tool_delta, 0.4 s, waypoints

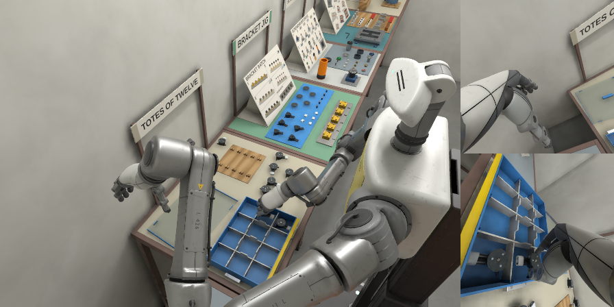R 108 1076 764, -21 92 33, -87 -2 -49, 20, tips 15 26 134, 16 76 135, 7 47 73, -11 45 64. L -229 643 502, 0 100 0, 91 0 -41, 104, tips 9 10 133, 25 -112 135, 6 -113 135, -11 -113 131. Base. Camera 1133, -2 70 71, 100 3 0

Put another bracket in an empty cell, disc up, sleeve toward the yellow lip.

R509500521500500500485t500504499i501495499m500500501r500500500 L500500500 B500500500
